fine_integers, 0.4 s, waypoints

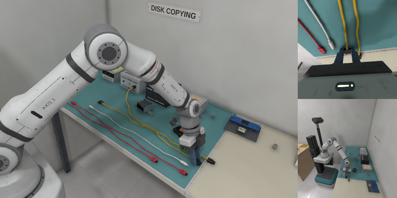R 594 -330 16, 2 -35 -94, 100 4 0, 23. Base. Camera 44 -546 637, 63 56 -54, 70 -72 7
59356,-33024,1627,19789,20617,-3578,2343,0,0,0

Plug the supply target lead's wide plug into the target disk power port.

59378,-32617,2914,19707,20765,-3617,0,26,0,0
